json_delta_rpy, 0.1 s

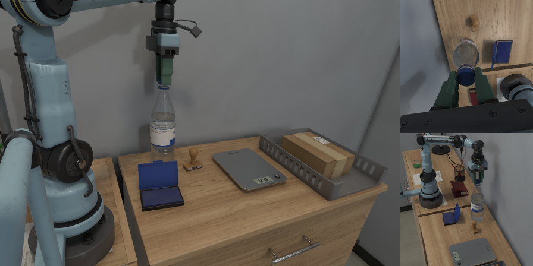R 261 238 289, 0 0 -100, 4 -100 0, 31. Camera 51 -443 450, 41 81 -42, 91 -41 8

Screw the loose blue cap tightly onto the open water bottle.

{"arm": {"position": {"x": -0.1, "y": 0.0, "z": -0.4}, "grip": 0.00}}
